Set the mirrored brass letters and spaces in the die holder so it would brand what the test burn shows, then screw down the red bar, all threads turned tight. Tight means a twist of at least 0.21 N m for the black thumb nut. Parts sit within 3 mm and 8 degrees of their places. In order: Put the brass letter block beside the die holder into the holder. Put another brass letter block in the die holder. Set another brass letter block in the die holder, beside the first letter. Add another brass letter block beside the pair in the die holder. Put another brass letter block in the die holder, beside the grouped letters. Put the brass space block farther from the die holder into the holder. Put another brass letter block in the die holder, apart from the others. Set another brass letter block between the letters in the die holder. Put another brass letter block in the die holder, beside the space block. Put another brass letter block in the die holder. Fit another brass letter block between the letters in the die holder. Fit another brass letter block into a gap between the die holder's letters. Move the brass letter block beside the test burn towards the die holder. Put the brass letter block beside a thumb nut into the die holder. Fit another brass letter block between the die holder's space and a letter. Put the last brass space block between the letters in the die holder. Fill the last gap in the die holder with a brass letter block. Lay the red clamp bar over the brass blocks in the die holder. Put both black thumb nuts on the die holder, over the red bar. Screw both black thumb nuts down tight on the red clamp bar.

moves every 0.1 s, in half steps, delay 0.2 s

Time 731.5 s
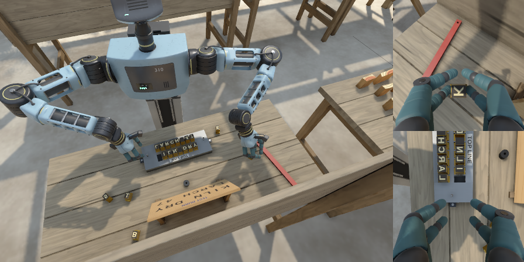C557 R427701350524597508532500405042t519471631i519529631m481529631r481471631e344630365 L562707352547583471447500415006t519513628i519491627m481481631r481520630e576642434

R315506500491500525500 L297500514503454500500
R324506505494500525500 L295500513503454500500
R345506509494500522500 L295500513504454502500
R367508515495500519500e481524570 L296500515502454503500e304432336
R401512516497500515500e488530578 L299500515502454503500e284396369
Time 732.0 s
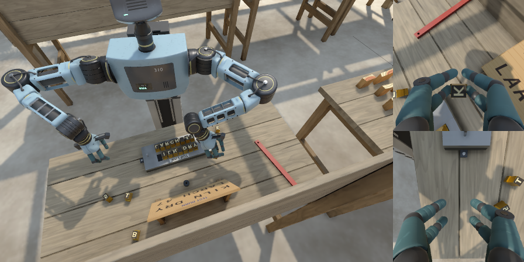C557 R388702348509600502533499405042t519471631i519529631m481529631r481471631e326638393 L520706354554583488479499402006t519513628i519491627m481481631r481520630e563641389

R430518517 L309496512500452500500e285412409
R461520512498500507500 L317498513500454500500e311470450
R485516510 L330498513501458502500e335498474
R498510504 L355500512501464504500e360510490
L378498509501470504500
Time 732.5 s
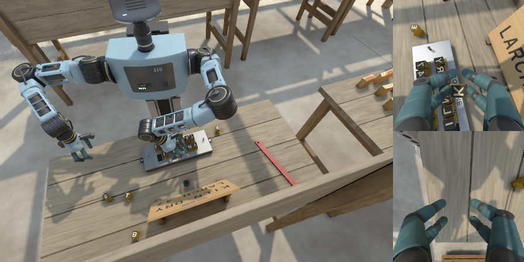C557 R370705351501600500533500406042t519471631i519529631m481529631r481471631e322644410 L478707356556583506512499401006t519513628i519491627m481481631r481520630e521631362

L407498507501478504500
L434498506500484503500
L459504506
L478510504500494503500
L490528503
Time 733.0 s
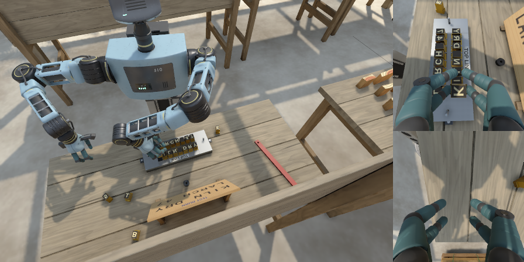C557 R370706351500600500533500405042t519471631i519529631m481529631r481471631e322644410 L455707358553583517531500405006t519513628i519491627m481481631r481520630e498634362

L498542501
L501544502
L501534502
L500520503
hold
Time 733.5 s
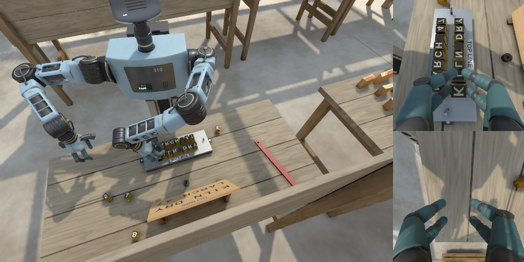C557 R370706351500600500533500405042t519471631i519529631m481529631r481471631e322644410 L453713358552584518532500405006t519513628i519491627m481481631r481520630e494638362

R502498503
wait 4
R505498503
hold
hold
hold
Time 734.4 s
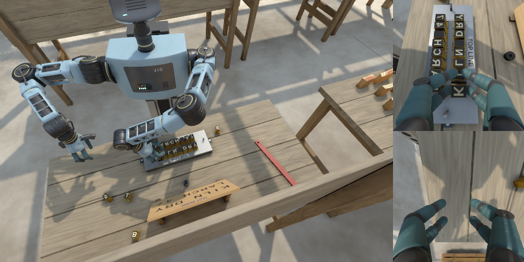C557 R370706351500600500533500405042t519471631i519529631m481529631r481471631e322644410 L453716358552584518532500405006t519513628i519491627m481481631r481520630e494639362

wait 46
L505498503
L508498504498500504500
L508500504497500505500
L508502504498500507500
L508506504
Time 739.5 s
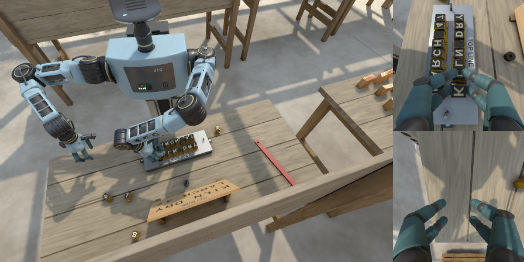C557 R370706351500600500533500405042t519471631i519529631m481529631r481471631e322644410 L454716358551584517532500405006t519513628i519491627m481481631r481520630e495639362

L505508503
L502510503
L501512502
L501514502
L502514503
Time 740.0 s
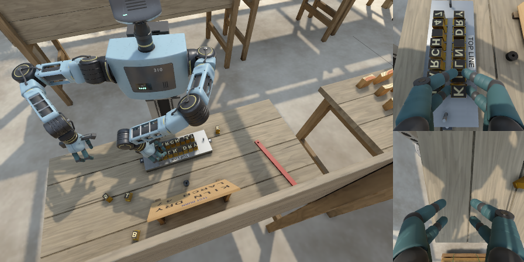C557 R370706351500600500533500405042t519471631i519529631m481529631r481471631e322644410 L454718358549586517532500405006t519513628i519491627m481481631r481520630e497639362

L502514503t500503501i500496502m500507498r500493498
L501510502t500509502i500489503m500499500r500500499
L501506502t500512502i500484503m500494500r500505500
L501500502t500510502m500494501r500506501
L502488503i500491501m500494500
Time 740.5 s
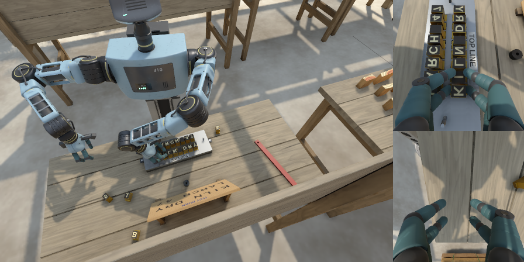C557 R370706351500600500533500405042t519471631i519529631m481529631r481471631e322644410 L455721358549586517532500405017t519518630i519485629m481479631r481521630e496641362

L501472502m500497500
L500452500500500497500m500499500r500501500
L500442500502500496500t500503500i500496501m500497500r500503500
L498448501503500495500
L500462500i500497500
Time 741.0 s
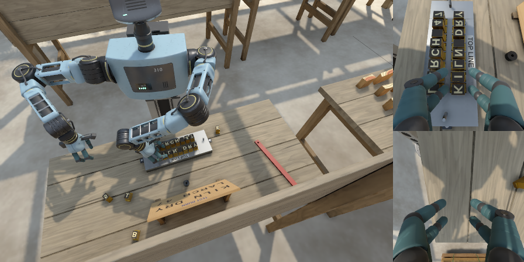C557 R370706351500600500533500405042t519471631i519529631m481529631r481471631e322644410 L454716358549585517532500405036t519526631i519474631m481474631r481526631e497639362

L498480501502500496500
hold
hold
hold
hold
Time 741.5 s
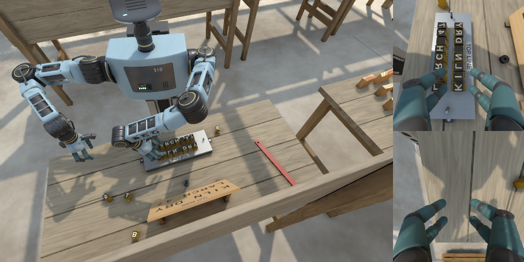C557 R370706351500600500533500405042t519471631i519529631m481529631r481471631e322644410 L454710358552584518532500405042t519529631i519471631m481471631r481529631e496636362

hold
L504500502
L507502502
L508502501
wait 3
Lt500501500
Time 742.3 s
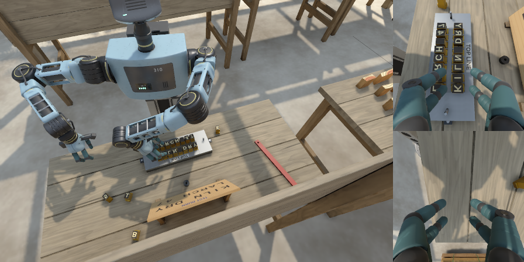C557 R370706351500600500533500405042t519471631i519529631m481529631r481471631e322644410 L455710357552584518532500405042t519529631i519471631m481471631r481529631e496636362

Lt500505501i500496501m500495501r500505501
Lt500516503i500484503m500484503r500516503
Lt500527502i500472502m500473502r500528502
Lt500527499i500472500m500471500r500532499
Lt500522497i500476497m500476497r500524497
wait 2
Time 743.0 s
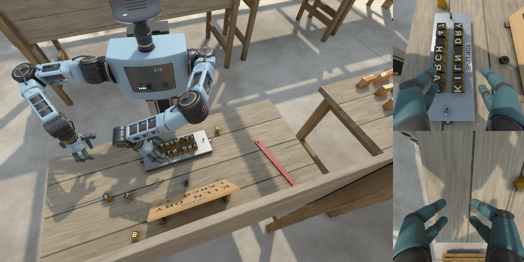C557 R370706351500600500533500405042t519471631i519529631m481529631r481471631e322644410 L455710357552584518532500405090t519554634i519448634m481448634r481553634e496636362

hold
L504498502i500499500
L510498503498502501500t500494500i500506500m500506500r500494500
L527498502498506504500t500488500i500512500m500512500r500488500
L547498501497512505500i500512500m500512500
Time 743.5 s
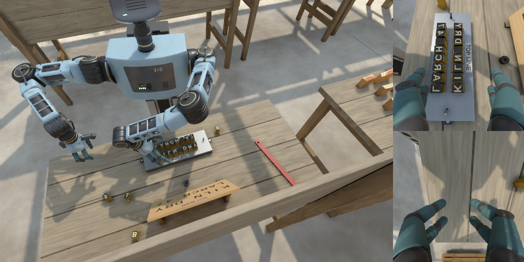C557 R370706351500600500533500405042t519471631i519529631m481529631r481471631e322644410 L455710357552584518532500405112t519566631i519434631m481434631r481566631e496636362

L580498498499520508500t500490500i500511500m500511500r500489500
L610498498499530511500t500489500i500511500m500511500r500489500
L643498495498538514500t500489497i500511496m500511496r500489497
L669498495498544517500t500490491i500511491m500511491r500490492
L688498493500550520500t500485484i500515485m500515485r500487486
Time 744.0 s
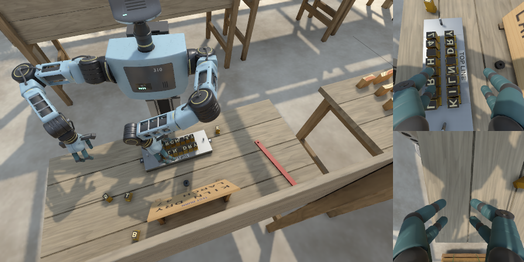C557 R370706351500600500533500405042t519471631i519529631m481529631r481471631e322644410 L467710357549586511522500402084t519550632i519449631m481450631r481551632e509632361

L699498494502552522500t500485484i500515484m500515484r500485483
L702498495502554522500t500488487i500513487m500512487r500487486
L700498496504554522500t500500498i500502497m500502497r500497496e698530688
L699498494506554521500t500498499i500503499m500503499r500497499e667570717
L703500494506554518500t500498498i500502497m500502497r500497497
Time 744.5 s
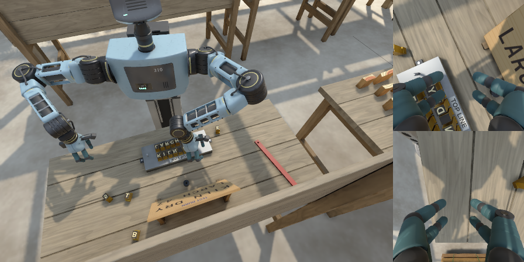C557 R370706351500600500533500405042t519471631i519529631m481529631r481471631e322644410 L506710354536593495486500401042t519528613i519470615m481470615r481530615e551624378

L709500494508554517500t500497497
L709500494510554515500
L706500491511554514500t500499499i500501499m500501499r500499499
L703500491511554514500t500497498i500504498m500505498r500496498
L693500491513550513500t500500499i500500499m500500499r500500499
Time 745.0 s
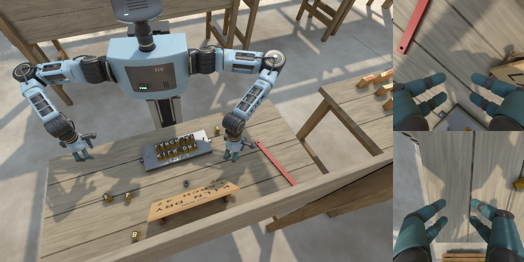C557 R371706351500600500533500405042t519471631i519529631m481529631r481471631e322644410 L548710352516598490447500415036t519526611i519474611m481474611r481526611e576638422

L679502492513546510500t500501500i500499500
L652514493512540509500
L622530494509532505500m500499501
L586556496507524502500
L556576497504516499500
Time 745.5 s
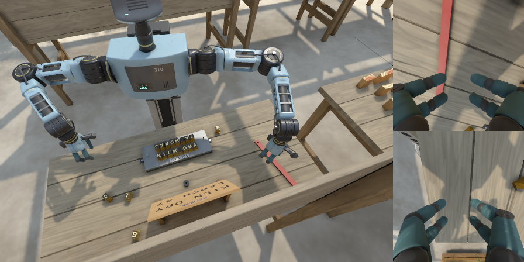C557 R371706351500600500533500405042t519471631i519529631m481529631r481471631e322644410 L584711350503600495422499437035t519525610i519475610m481475610r481525610e577639427

L530580499502508499500
L516572500
L507546502
L501522502
hold
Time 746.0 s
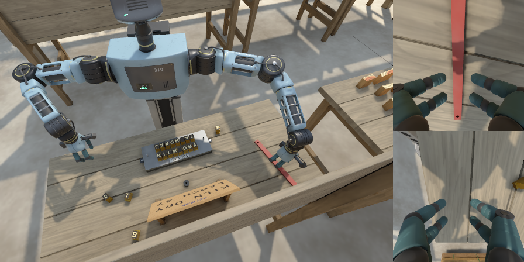C557 R371706351500600500533500405042t519471631i519529631m481529631r481471631e322644410 L600726350499600500414499449035t519526610i519474610m481474611r481526610e575641416

L498500501
hold
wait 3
L496498501
hold
hold
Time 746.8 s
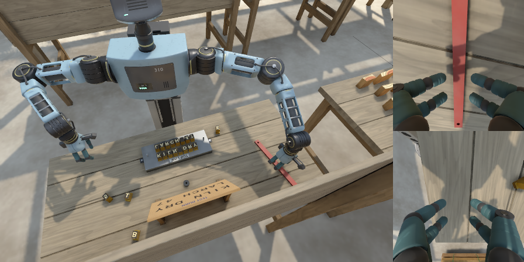C557 R371706351500600500533500405042t519471631i519529631m481529631r481471631e322644410 L600729350500600499414500449035t519526610i519474610m481474611r481526610e575641415

hold
hold
L500504503
L498510501
L498522501
L498532501503500500500
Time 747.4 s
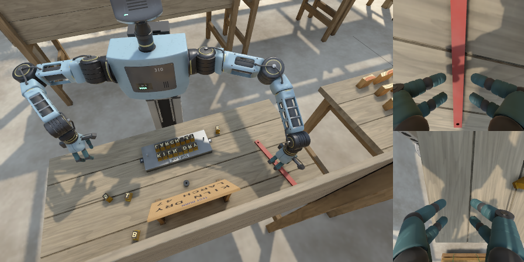C557 R371706351500600500533500405042t519471631i519529631m481529631r481471631e322644410 L600729349500600499414500449035t519526610i519474610m481474611r481526610e575641415

L500540503
L498540501
L498532501
L498522501
L500512503
